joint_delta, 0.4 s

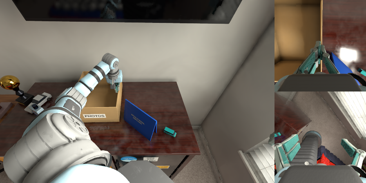R joints 70 0 45 0 -115 0, 553 -211 266, 0 0 -100, 0 -100 0, 120. L joints 21 54 80 44 -94 37, 396 543 167, 17 16 -97, 72 -69 1, 0. Torso joints 488. Camera 79 59 711, 50 49 -71, 70 -71 0

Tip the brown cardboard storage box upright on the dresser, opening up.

R500500499500501500501 L518514538541443587540
